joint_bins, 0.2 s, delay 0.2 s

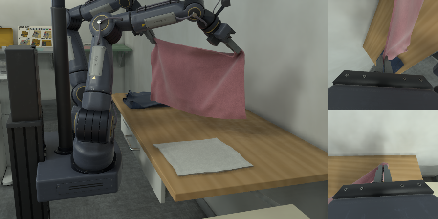R joints -75 46 -110 78 57 60 -36, 571 -180 1228, 79 7 -61, 8 -100 0, 3. L joints -1 -8 43 91 -46 90 -24, 365 182 1228, 58 27 -76, -65 -41 -64, 3. Torso joints 436. Base. Camera -44 -1271 1354, 29 91 -28, 95 -30 3

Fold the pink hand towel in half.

128 129 130 132 128 125 126 4 128 126 126 134 129 123 129 0 128 128 128 128
